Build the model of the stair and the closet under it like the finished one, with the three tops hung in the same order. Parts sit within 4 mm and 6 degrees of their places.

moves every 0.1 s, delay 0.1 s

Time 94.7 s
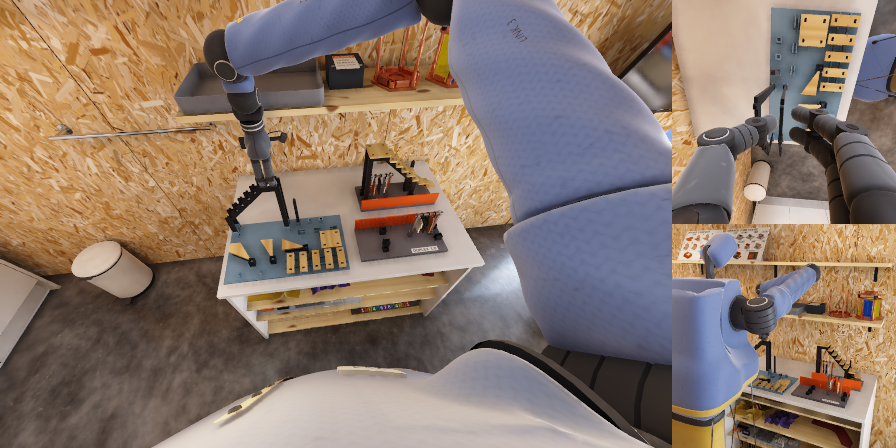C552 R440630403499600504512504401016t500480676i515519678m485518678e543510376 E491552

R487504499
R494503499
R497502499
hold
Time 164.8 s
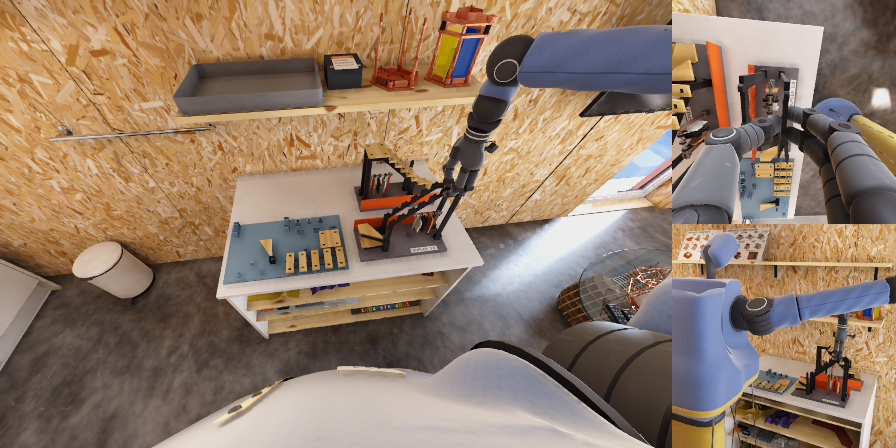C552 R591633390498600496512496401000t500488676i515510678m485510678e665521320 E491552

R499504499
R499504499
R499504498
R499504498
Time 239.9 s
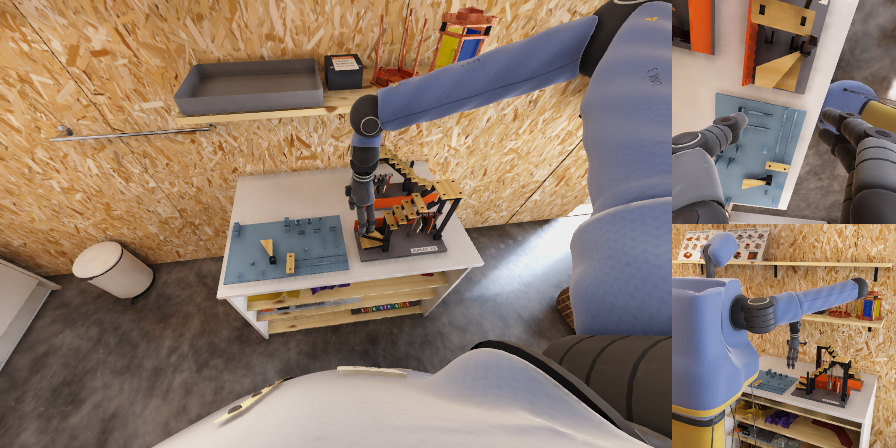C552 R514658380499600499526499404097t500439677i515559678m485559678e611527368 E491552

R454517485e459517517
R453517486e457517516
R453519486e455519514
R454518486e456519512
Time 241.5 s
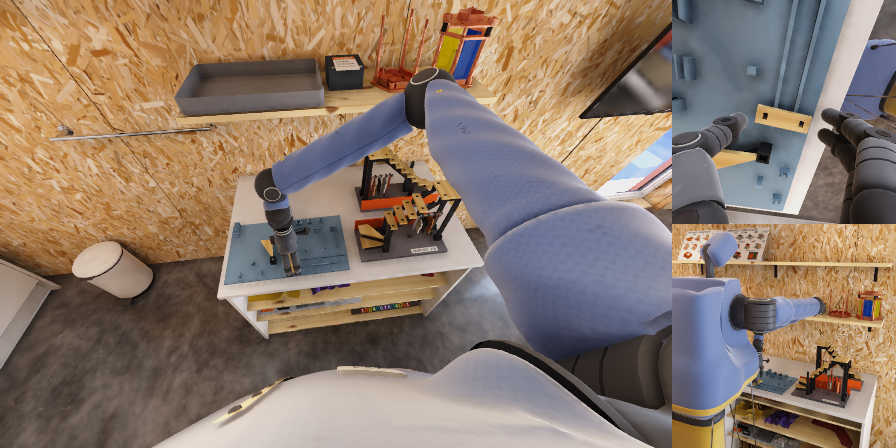C552 R455696364498600500525500403097t500439677i515559678m485559678e549559382 E491552

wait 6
R500499499
hold
hold
hold
R500506500500502499500
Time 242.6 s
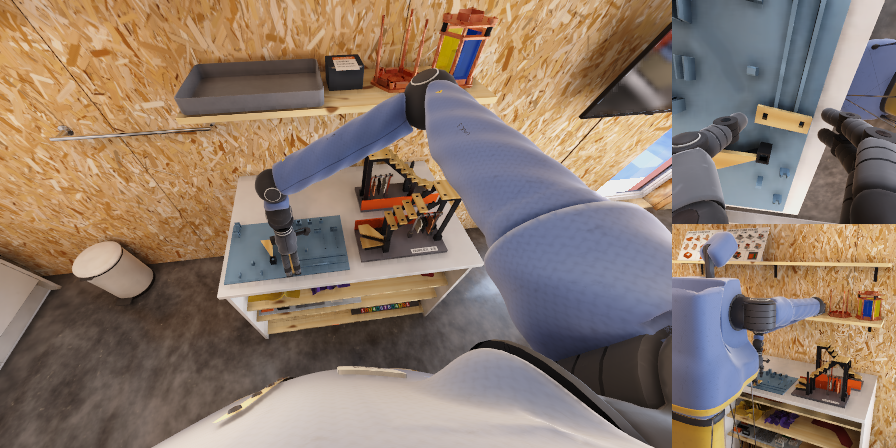C552 R455696364498600500525501403097t500439677i515559678m485559678e549559382 E491552

R501511500500504499500e496509499
R501512500500503499500e496509499
R500509500500502500500e498508499
R499506498
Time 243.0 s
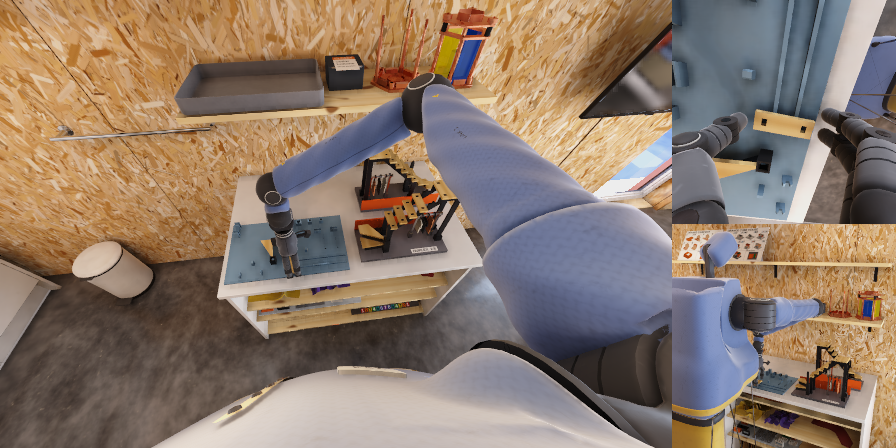C552 R456700365499600500522500402097t500439677i515559678m485559678e548562382 E491552

R499503498
hold
hold
hold
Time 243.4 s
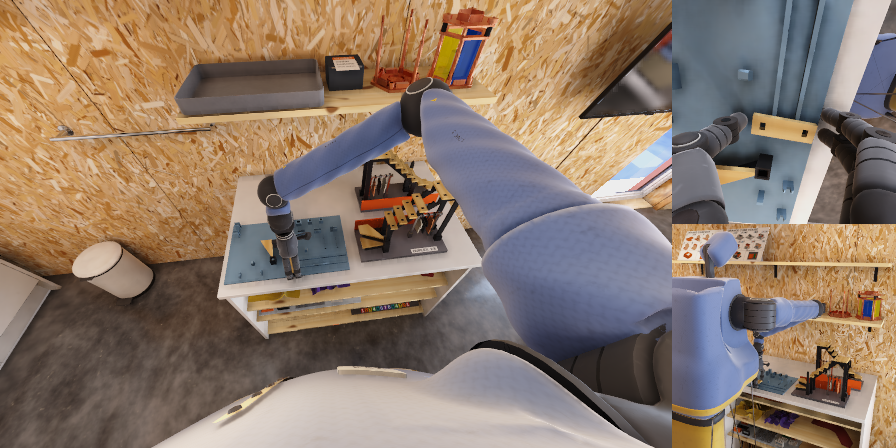C552 R455702365499600500521500402097t500439677i515559678m485559678e548563382 E491552

Rt500509500i500510500m500484500
hold
Rm500485500
Rt500505500m500486500
Rt500508499m500485499
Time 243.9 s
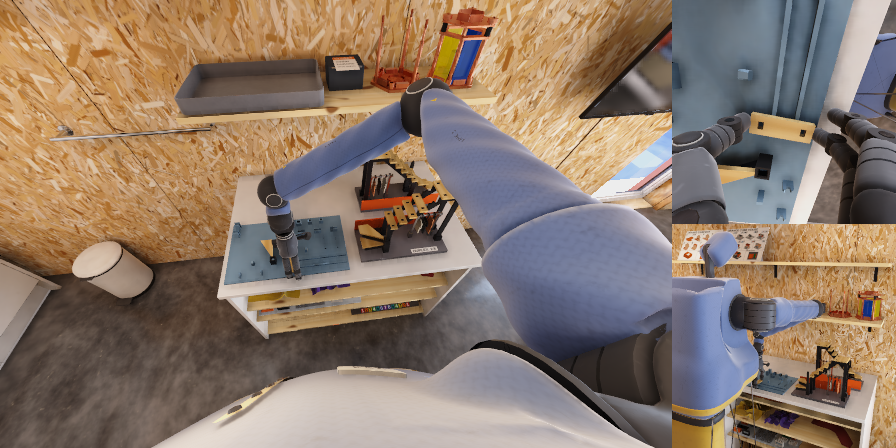C552 R455702364499600500521500402091t500445677i515568678m485549678e548563382 E491552

Rt500511499
Rt500514498
Rt500515498
Rt500516498
hold
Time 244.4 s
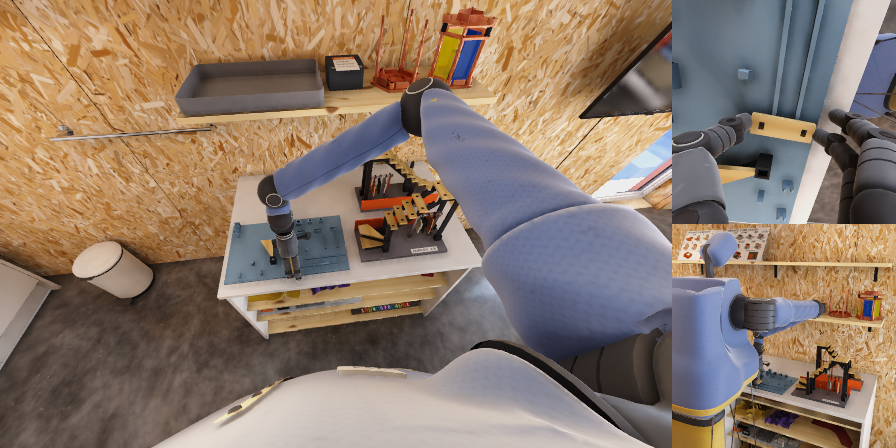C552 R455702365499600500521500402089t500448676i515568678m485550679e548563382 E491552

hold
R502491499
R506481501
R516474504
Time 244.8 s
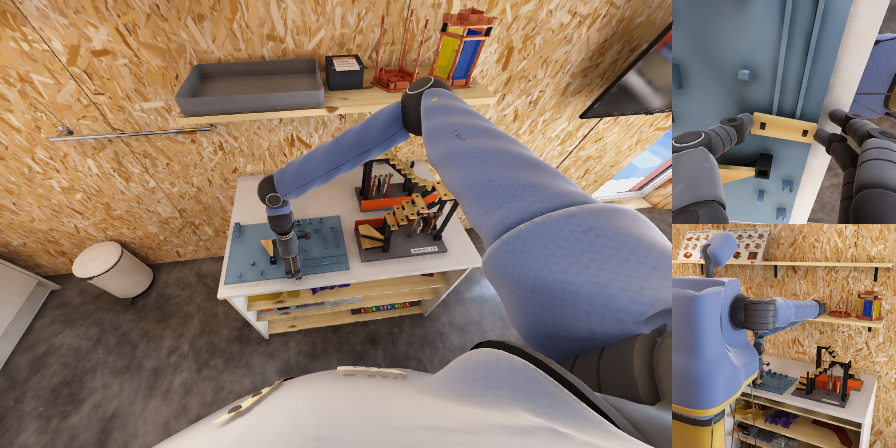C552 R456701365499600500521500402088t500449676i515568678m485551679e549562382 E491552

R528471507
R536470509e538474500
R540471510
R542472511499499499500
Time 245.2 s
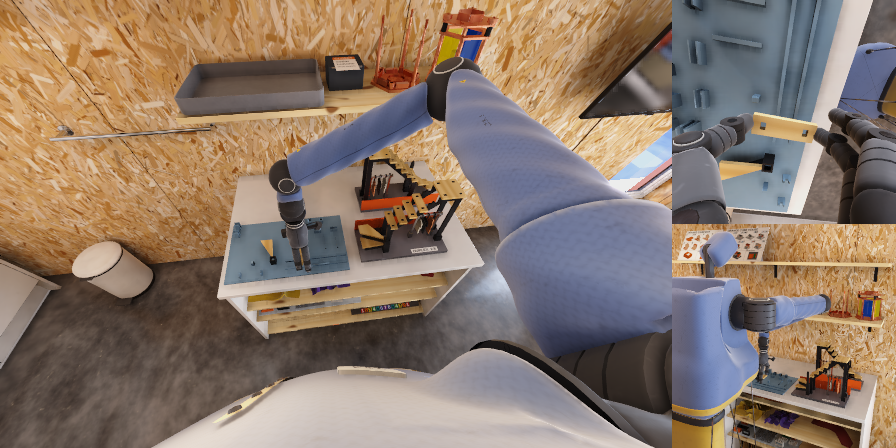C552 R467689368498600500521501402088t500449676i515568678m485551679e562552382 E491552

R543473511
R542474511
R543474511e546479489
R544474512500499499500e546478487
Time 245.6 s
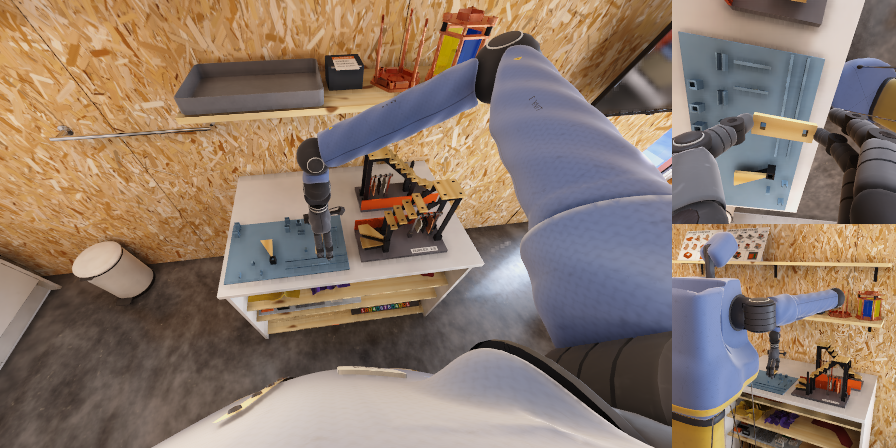C552 R486677373499600500522500402088t500449676i515568678m485551679e583543379 E491552

R544476511e546481485
R545476511e548483482
R544476511499500499500e544484481
R544476512499499499500e545484479
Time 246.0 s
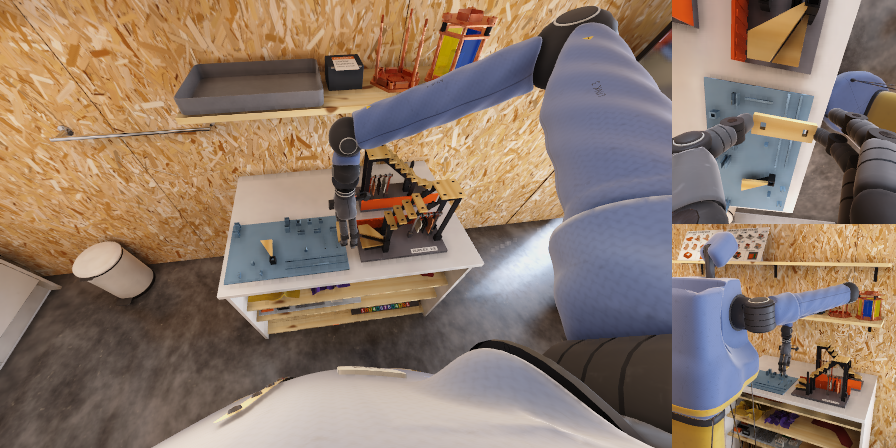C552 R507666378499600500523500403088t500449676i515568678m485551679e604533372 E491552

R543477512e542486478
R544477512e542488476
R545477511e542488474
R546477511e540490473
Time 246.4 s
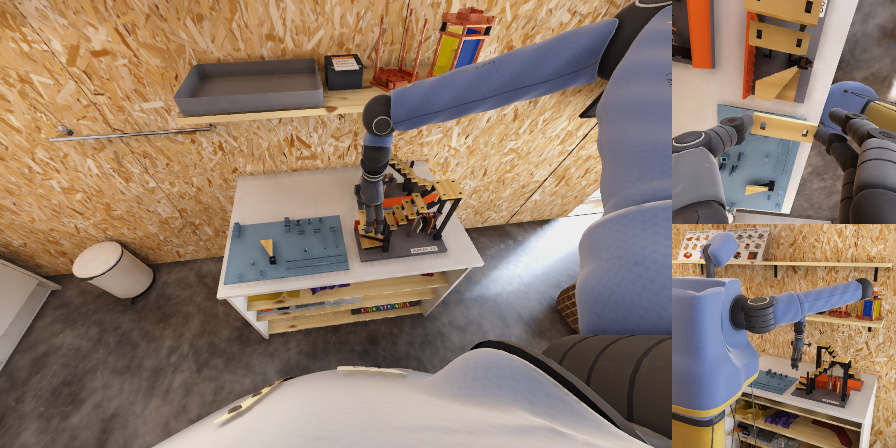C552 R526656383499600499524499403088t500449676i515568678m485551679e622526362 E491552

R545478511499499499500e538493473
R545479512e535494473
R545479512e534495472
R546480512e532497472
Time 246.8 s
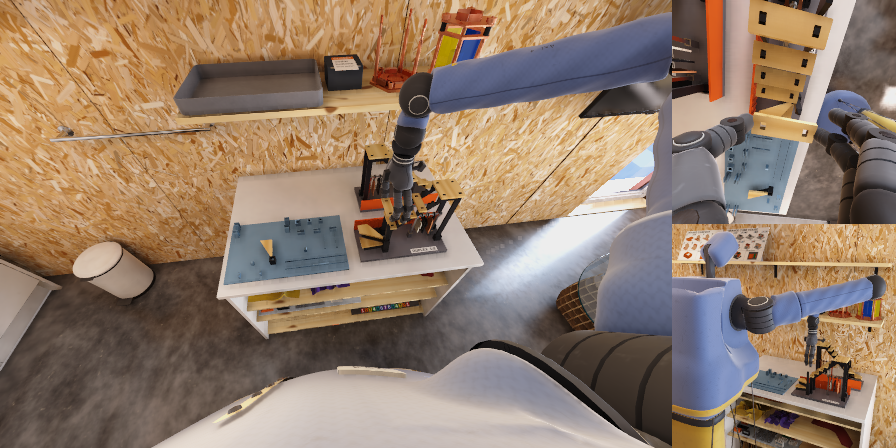C552 R547647389499600498525499403088t500449676i515568678m485551679e639522349 E491552

R547482512e530496472
R544484512
R540487510500499499500
R531494507
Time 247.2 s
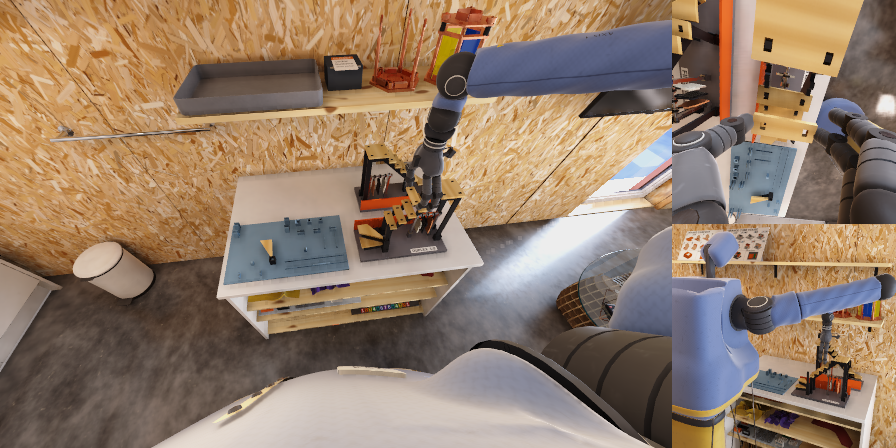C552 R568639394499600498525498403088t500449676i515568678m485551679e652521336 E491552

R522499505
R512502503
R505502501
hold
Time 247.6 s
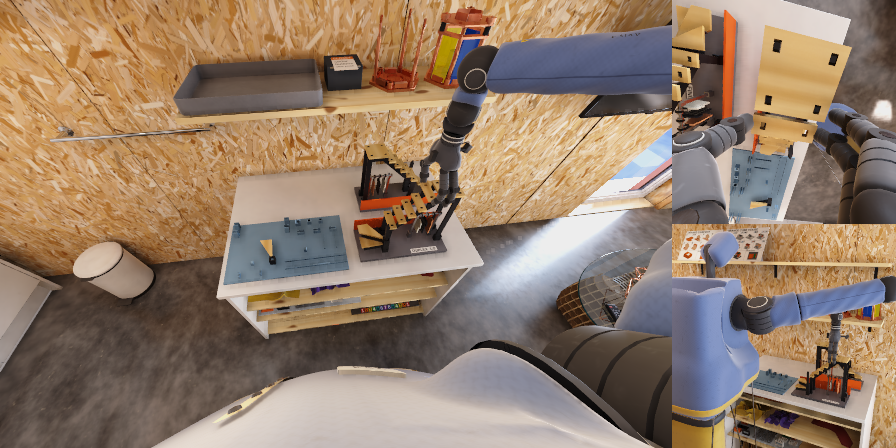C552 R579639397499600498525498403088t500449676i515568678m485551679e657522331 E491552

hold
hold
hold
R499499499
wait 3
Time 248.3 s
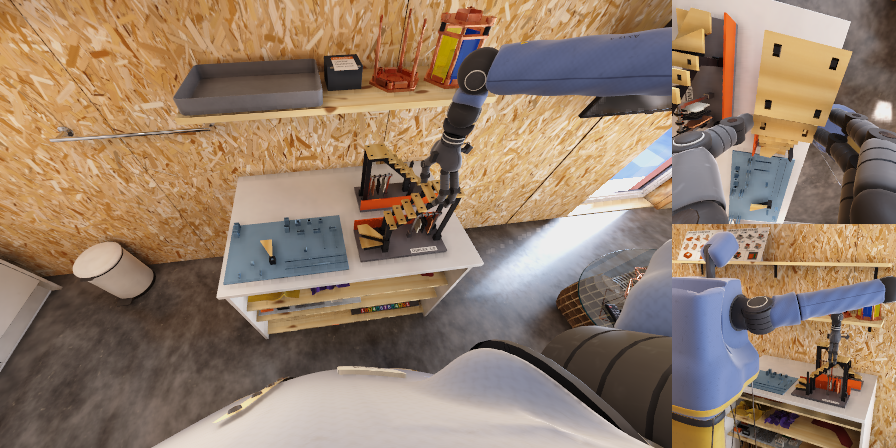C552 R580640397500600498525498403088t500449676i515568678m485551679e657523331 E491552

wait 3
R499499498
R501500497
R503502497
R502503497e502501498
R500503498
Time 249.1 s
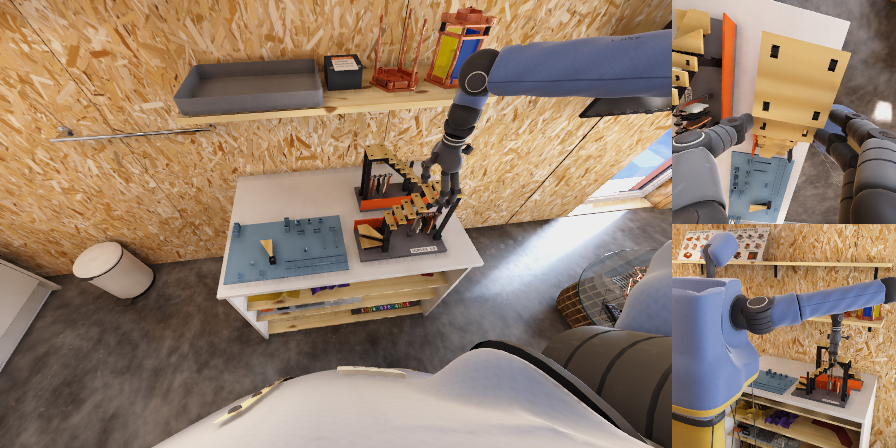C552 R581640397500600498525498403088t500449676i515568678m485551679e658523331 E491552

R498503499
R498504499
R499503498
R499501498
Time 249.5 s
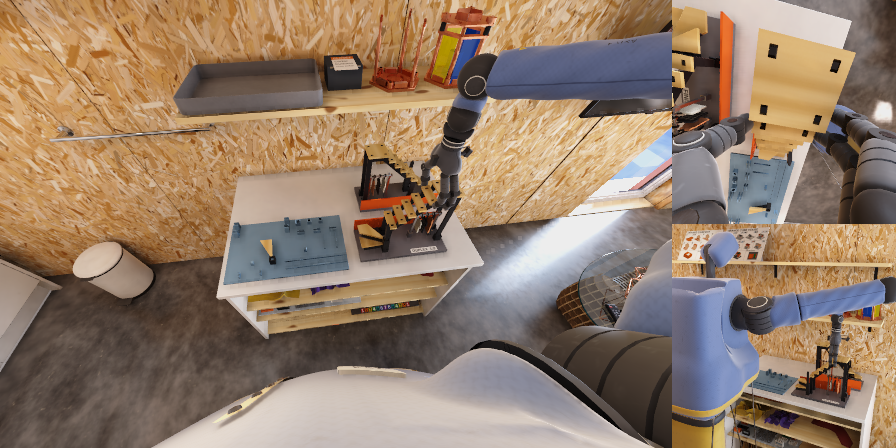C552 R581642397500600498525498403088t500450676i515568678m485551679e658523331 E491552

hold
hold
R499499499t500486500m500512500
Rt500480499m500517499
Rt500479498m500517499
